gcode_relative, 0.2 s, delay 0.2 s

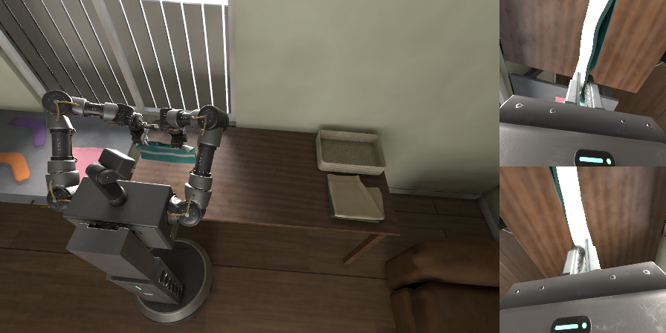R 490 -95 284, 13 0 -99, 99 0 13, 9. L 489 100 284, 14 0 -99, -99 -1 -14, 9. Base. Camera -369 -508 1408, 57 3 -82, 10 -99 4

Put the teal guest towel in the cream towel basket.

T1 G91 G1 X0.0 Y0.0 Z0.0 A0.0 B0.0 C0.0 S5.3
T2 G91 G1 X0.0 Y0.0 Z0.0 A0.0 B0.0 C0.0 S5.1
M100 (base) 0.0 0.0 -0.9
